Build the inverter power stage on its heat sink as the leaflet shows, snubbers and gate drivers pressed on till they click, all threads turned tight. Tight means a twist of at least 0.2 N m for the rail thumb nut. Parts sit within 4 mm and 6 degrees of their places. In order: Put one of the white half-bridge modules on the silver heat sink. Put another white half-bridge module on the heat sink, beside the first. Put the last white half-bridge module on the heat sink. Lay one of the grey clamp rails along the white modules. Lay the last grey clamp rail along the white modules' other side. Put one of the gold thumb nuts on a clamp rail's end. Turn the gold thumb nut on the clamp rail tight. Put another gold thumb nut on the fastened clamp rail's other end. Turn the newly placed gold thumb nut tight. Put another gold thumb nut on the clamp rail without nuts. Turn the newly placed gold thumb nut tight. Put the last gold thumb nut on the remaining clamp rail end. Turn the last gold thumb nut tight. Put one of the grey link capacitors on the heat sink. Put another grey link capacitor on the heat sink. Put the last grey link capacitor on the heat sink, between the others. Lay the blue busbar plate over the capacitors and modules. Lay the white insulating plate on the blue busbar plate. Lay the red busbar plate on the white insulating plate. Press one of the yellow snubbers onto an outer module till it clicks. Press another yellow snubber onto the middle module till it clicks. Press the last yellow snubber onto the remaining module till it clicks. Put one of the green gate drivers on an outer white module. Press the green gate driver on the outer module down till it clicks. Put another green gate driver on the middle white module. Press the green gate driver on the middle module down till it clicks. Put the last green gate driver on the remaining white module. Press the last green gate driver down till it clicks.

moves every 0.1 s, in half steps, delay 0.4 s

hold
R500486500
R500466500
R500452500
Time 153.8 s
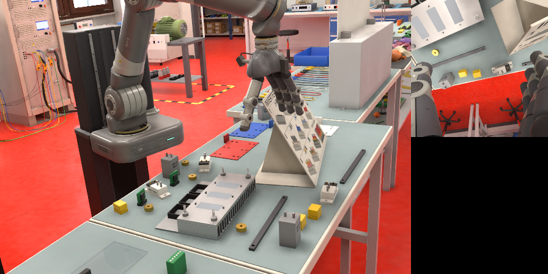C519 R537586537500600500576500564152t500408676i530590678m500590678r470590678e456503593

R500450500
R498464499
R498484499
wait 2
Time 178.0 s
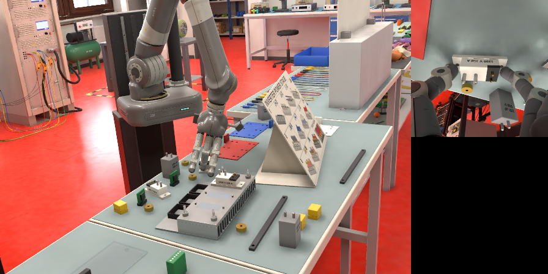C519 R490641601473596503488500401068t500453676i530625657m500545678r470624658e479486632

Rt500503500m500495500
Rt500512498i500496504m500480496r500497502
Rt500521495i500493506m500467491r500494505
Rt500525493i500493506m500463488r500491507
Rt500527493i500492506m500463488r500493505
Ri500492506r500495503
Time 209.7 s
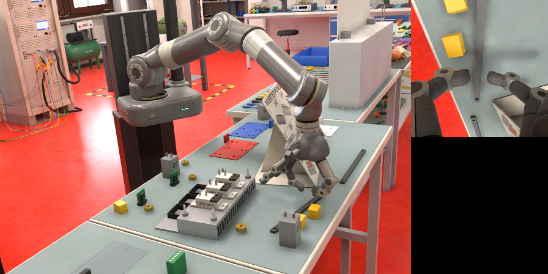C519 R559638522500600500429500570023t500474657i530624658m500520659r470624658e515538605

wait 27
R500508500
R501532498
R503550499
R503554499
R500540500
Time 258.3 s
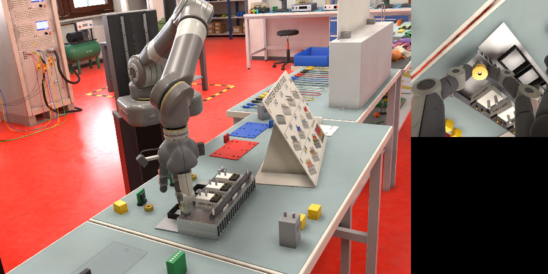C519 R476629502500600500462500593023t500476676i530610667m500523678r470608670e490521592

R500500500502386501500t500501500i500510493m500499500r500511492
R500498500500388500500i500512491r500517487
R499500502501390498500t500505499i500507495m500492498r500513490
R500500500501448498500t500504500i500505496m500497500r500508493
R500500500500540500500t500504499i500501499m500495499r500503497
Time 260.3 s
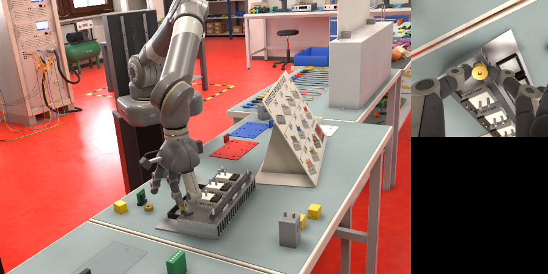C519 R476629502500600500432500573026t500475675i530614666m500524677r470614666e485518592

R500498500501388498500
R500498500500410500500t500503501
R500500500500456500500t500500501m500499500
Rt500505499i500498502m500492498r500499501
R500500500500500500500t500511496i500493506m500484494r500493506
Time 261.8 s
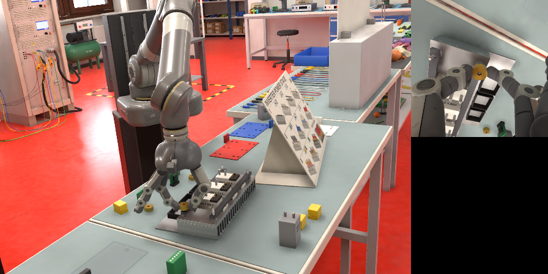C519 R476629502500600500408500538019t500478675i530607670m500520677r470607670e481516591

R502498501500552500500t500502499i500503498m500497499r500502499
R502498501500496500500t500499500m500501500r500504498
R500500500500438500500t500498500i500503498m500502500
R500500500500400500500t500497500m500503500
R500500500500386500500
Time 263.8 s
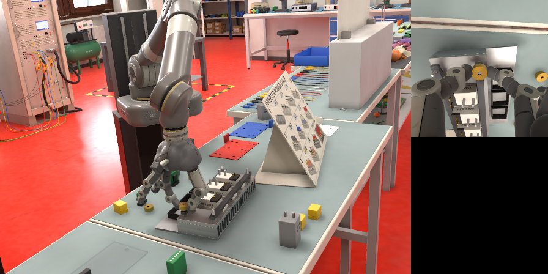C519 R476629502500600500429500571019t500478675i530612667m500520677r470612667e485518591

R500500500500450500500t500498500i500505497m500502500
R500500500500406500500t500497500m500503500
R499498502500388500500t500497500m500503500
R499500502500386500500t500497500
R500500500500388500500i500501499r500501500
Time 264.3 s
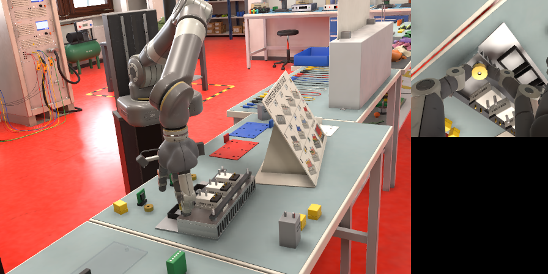C519 R477629502500600500456500590023t500476675i530612667m500522678r470612667e489521592

R500500500500388500500t500504500i500512491m500496500r500512490
R500498500501388498500t500502500i500511492m500496499r500510491
R500498500501404498500t500507498i500503498m500489497r500503497
R501500498498482499500t500511496i500496504m500482493r500492506
R502500501500568500500t500514495i500492507m500479492r500492506
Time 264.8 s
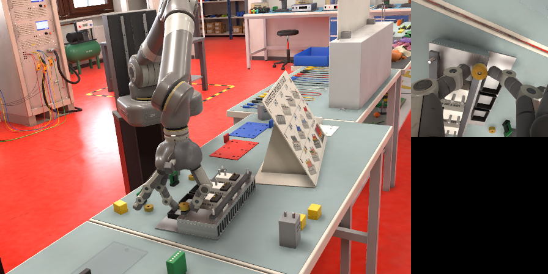C519 R476629502499600500400499502028t500473676i530617663m500524678r470616664e478515590

R502500501500604500500i500492506r500492506
R502500501500610500500t500513495i500492506m500480492r500492505
R502498501500612500500t500513496i500492506r500492505
R500500500500614500500i500492505r500492505
R500500500500616500500i500495503r500492505
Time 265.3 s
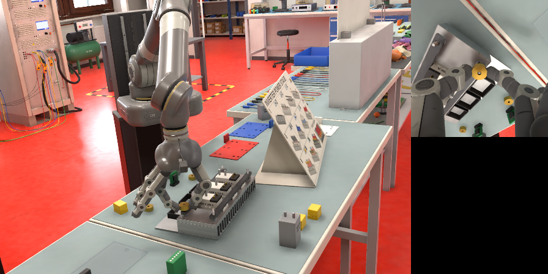C519 R476629502500600500400500508019t500477675i530615665m500520677r470614665e478515590

R500500500500612500500t500511496i500499500m500482493
R502500501500572500500t500505499i500503499m500492498r500500499
R502498501500518500500t500499500m500501500r500505497
R500500500500460500500t500498500m500502500
R500500500500412500500t500497500i500501500m500503500
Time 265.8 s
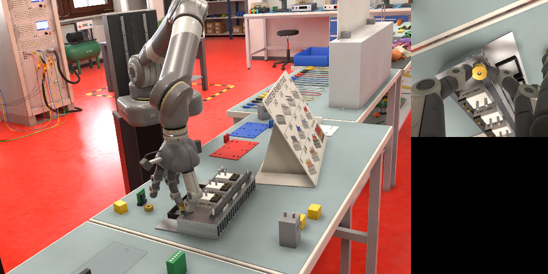C519 R476629502500600500462500593019t500478675i530606671m500520677r470602673e489521592

R500500500500390500500
R498500499500386500500t500498499
R500498500500388500500
R500498500500388500500t500502501i500515488m500499501r500518487
R500500500500388500500t500503501m500497501
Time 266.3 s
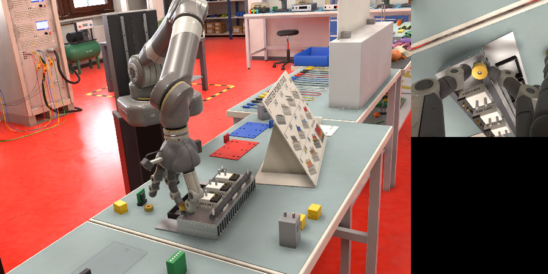C519 R477629503500600500425500567026t500474676i530609669m500524677r470606670e485518591

R500500500501394498500i500512490m500501500
R500500500500464500500t500501500m500497499
R499500502500556500500t500504498i500499500m500490497r500498502
R502500501500602500500t500511496i500495504m500481494r500493506
R500500500500610500500t500515495i500493506m500477491
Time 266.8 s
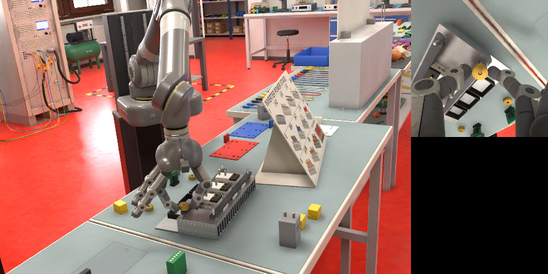C519 R477629502500600500406500465025t500475676i530623659m500523678r470623658e474514589

R500500500500610500500t500514495i500492506r500492506
R500500500500612500500i500492506r500492506e532516507
R500498500499614502500i500492506m500479492r500492506
R500498500499614502500t500512496i500493505m500481493r500493505
R500498500500582500500t500506498i500498501m500491497r500499500
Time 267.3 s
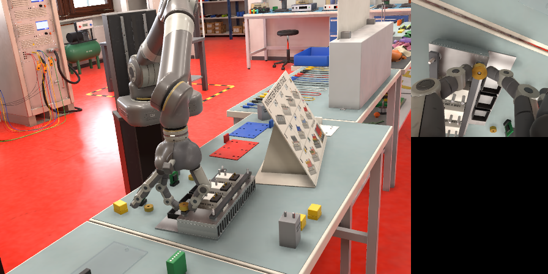C519 R476629502500600501411500546019t500477675i530617663m500520677r470617664e482517591

Rt500499500i500504497m500500499r500505497
R500500500500472500500t500498500m500501500
R500500500500420500500t500497500m500502500
R500498500500394500500t500497500m500503500
R498500499500388500500t500497500
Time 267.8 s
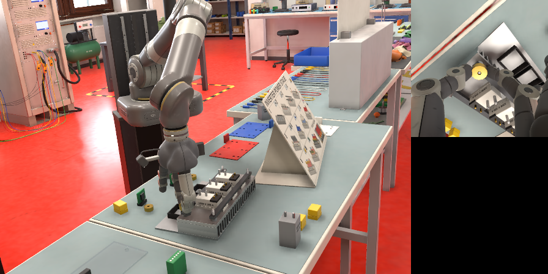C519 R476629502500600500472500596021t500477675i530610668m500521678r470611668e490521592

R500500500500386500500t500499500
R500500500500386500500i500511491r500509492
R499498502501388498500t500504500m500496500r500511490
R499500502501390498500
R500500500498418499500t500499500m500501500
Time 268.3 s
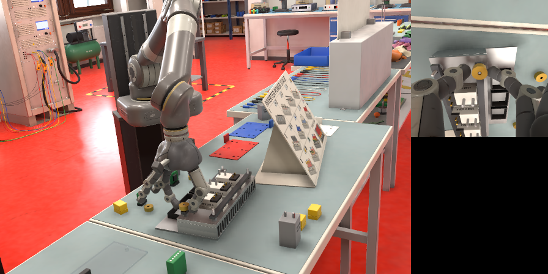C519 R477629502500600500405499532028t500473676i530614666m500525678r470613667e480516591

R502500501500466500500t500504499i500499501m500494498r500505495
R500498500500494500500t500510497i500493506m500485495r500501499
Rt500515495m500477492r500497502
Ri500492506m500479492r500495504
R503500499500530500500t500514495i500492506m500479492r500495503
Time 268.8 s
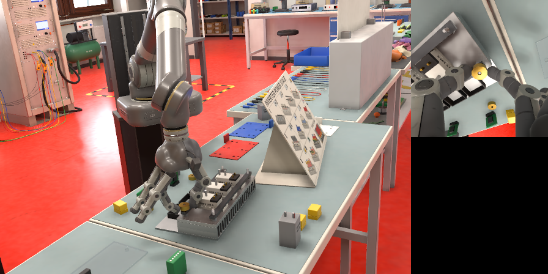C519 R476629503500600500411500454024t500475675i530624657m500522677r470619662e472513589

R502500501500576500500i500492506r500497502
R500498500500602500500i500492505
R500500500500608500500i500492505r500501499
R500500500500610500500t500513495i500492505m500480492
R500498500500612500500i500492505
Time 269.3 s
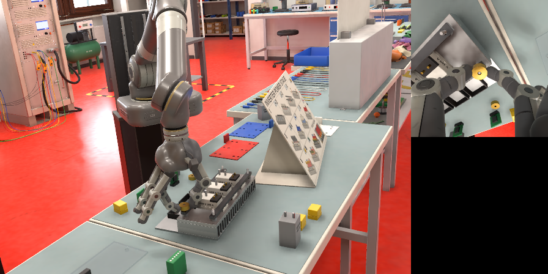C519 R476629502500600500402500480019t500478675i530612667m500520677r470607671e475514590

R500500500500614500500
R500500500500616500500
R500498500500592500500t500507498i500499500m500489496r500503498
R500500500500542500500t500501500i500502499m500499500r500501500
R496500499499486502500t500499500m500501500
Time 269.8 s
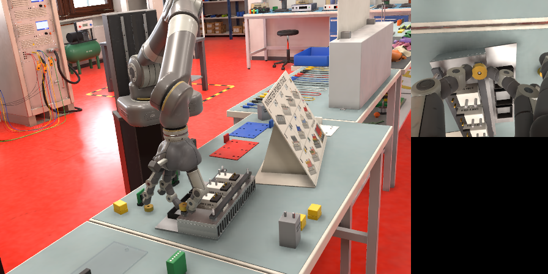C519 R476629502500600500436500576019t500477675i530600674m500520677r470603673e486519592

R496500499500432500500t500498500m500502500
R496502499500398500500t500497500m500502500r500501500
R498502499500386500500r500498501
R502500501500386500500t500498500i500503498m500502500r500502499
R502500501500388500500i500508495r500507495
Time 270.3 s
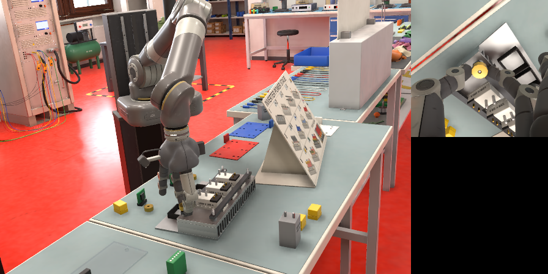C519 R477629503500600500449500586024t500475676i530602674m500523678r470603673e488520592

R500500500500388500500t500501500i500522484m500499500r500524482
R500500500501388498500t500506499i500517488m500491498r500520485
R500498500501410498500t500501500i500513489m500499500r500516487
R500498500500456500500t500505499i500502498m500492498r500506495
Rt500510496i500495504m500484494r500499501
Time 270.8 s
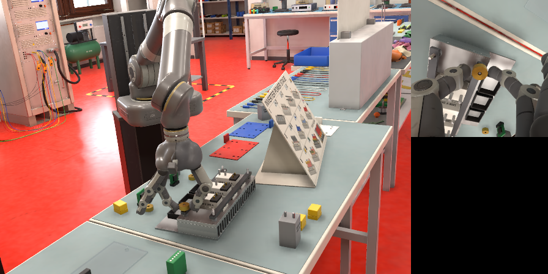C519 R476630502500600500400500494029t500473676i530611667m500525678r470608670e477514590

R502500501500500500500t500514495i500492506m500479492r500494504
Ri500492506r500491507
Rt500519492i500492506m500470486r500493506
Rt500528487i500492505m500458476r500492505
Rt500528486i500492505m500457475r500495504
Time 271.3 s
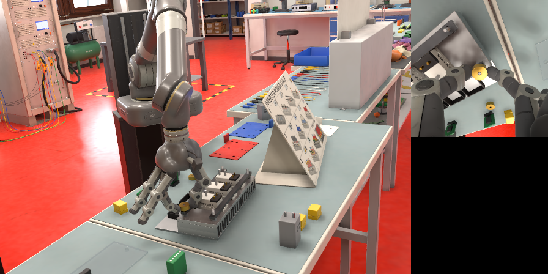C519 R476630502500600500411500454021t500477675i530618663m500521677r470618663e473513589

R500498500t500529486i500492505m500456475
Rt500529486i500492505
Ri500492504
Ri500493503
Ri500494502r500502499
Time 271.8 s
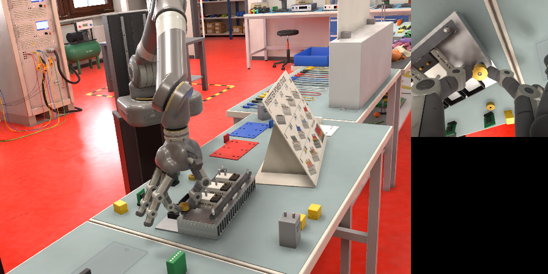C519 R477630502500600500411500454019t500478674i530606671m500520677r470606672e473513589

hold
R499496502
hold
hold
R500496500501522498500
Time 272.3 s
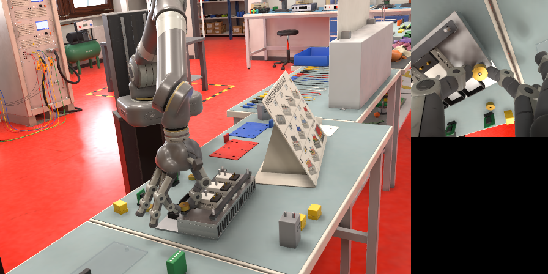C519 R476630502500600500412500453019t500478674i530595676m500520677r470607671e473513589

R500496500500546500500
R499496502500552500500
R499496502500552500500
R499496502500554500500
R499496497500552500500
R499498497500552500500
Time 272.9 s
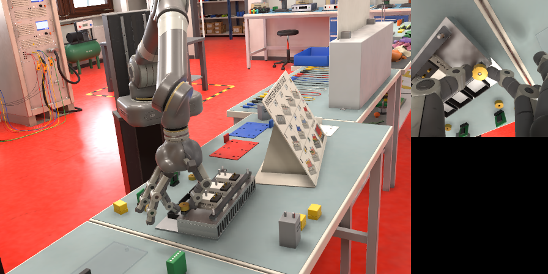C519 R476629502500600500402500478019t500478674i530594676m500521677r470608670e475514590

R498498499498552499500
R500498500500552500500
R500498500500550500500
R500498500500538500500
R499498502500526500500
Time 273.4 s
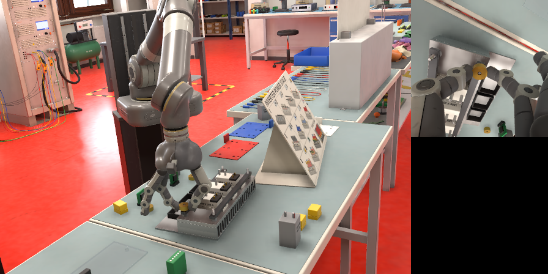C519 R476629502500600500404500527018t500478674i530594676m500520677r470608670e480516591

R500500500500498500500
hold
hold
R500500500500502500500
hold
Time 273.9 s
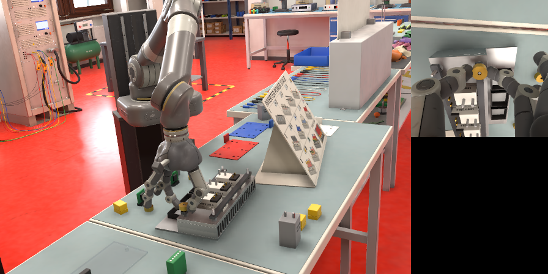C519 R476629502500600500413500549018t500478674i530594676m500520677r470608670e483517591

Rt500524490m500463481
Rt500509497m500485495
Rt500499500m500501500
Rt500498500m500502500
Rt500497500m500502500
Rt500497500m500502500
Ri500504498m500502500r500502499
hold
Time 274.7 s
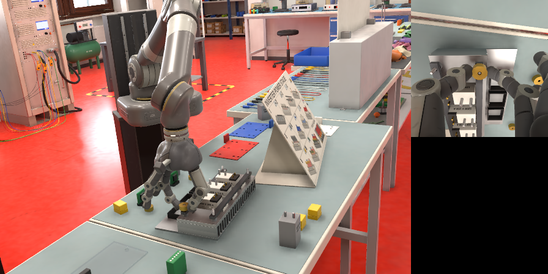C519 R476629502500600500412500548022t500477675i530594676m500522677r470608670e482517591

Rt500498500i500514493m500502500r500508494
R500498500i500521488m500502500r500510492
R499494502t500496501i500519488m500503501r500508494
R497474505500494500500i500513491r500506495
R491454511500486500500i500508493m500502500r500505496
R473452530500462500500i500505496r500505496
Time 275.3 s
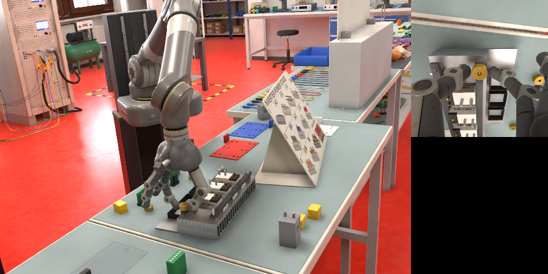C519 R476629502500600500413500549029t500473675i530604671m500525678r470611668e482517591

R454464551500436500500i500504497m500501500
R442480562501422498500r500505496
R439496565501418498500r500505496
R442510565500416500500r500505496
R442520565502416501500r500505496
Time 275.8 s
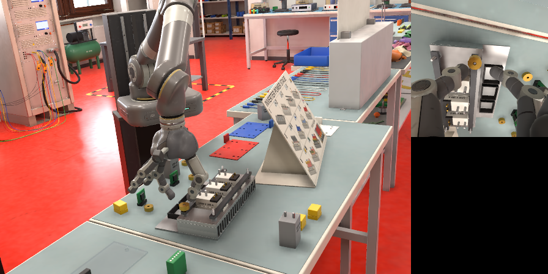C519 R472621507500600500404500528035t500470676i530623658m500528678r470617664e477506597

R443536563502420501500
R448554556502426501500
R463560540500448500500r500502498
R481554521500472500500
R492534509
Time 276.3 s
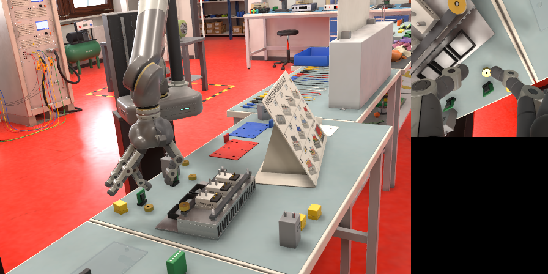C519 R455622525500600499413500450035t500470676i530625657m500528678r470624658e461494605

hold
R500500500500500500500
hold
hold
hold
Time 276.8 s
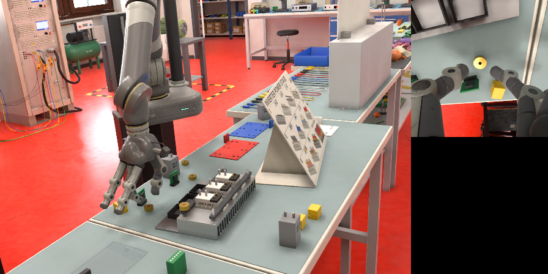C519 R448635533500600500435500424035t500470676i530625657m500528678r470623659e457496602

hold
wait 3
R500520500t500501500m500499500
R498538499
R498542499
R498534499
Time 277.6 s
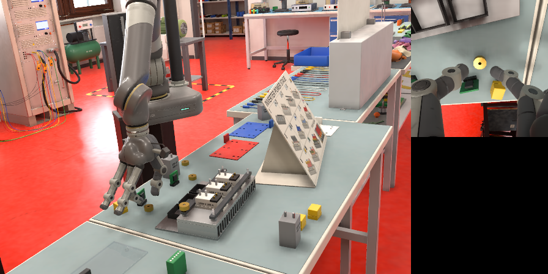C519 R448635533500600500435500424035t500470676i530625657m500528678r470623659e457496602

R500520500
hold
Rt500505500m500495500r500502498
hold
hold
